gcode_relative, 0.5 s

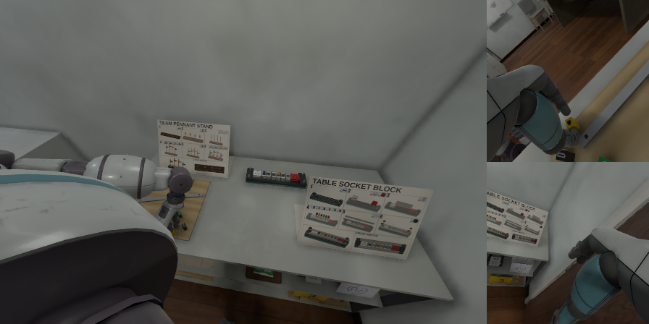R 151 -498 588, 0 0 -100, 100 0 0, 119, tips 21 -14 152, 30 130 154, 6 130 154. L 190 461 47, 0 0 -100, 99 12 0, 16, tips 21 -33 153, 23 -83 155, 9 -55 93. Base. Head 34 44. Camera 124 46 731, 59 40 -70, 56 -83 0

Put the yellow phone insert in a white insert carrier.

T2 G91 G1 X-0.3 Y-0.5 Z-4.3 A0.0 B0.0 C0.0 S14.0
T2 M100 (thumb) -0.1 -2.2 0.0
T2 M100 (index) 0.1 2.8 0.0
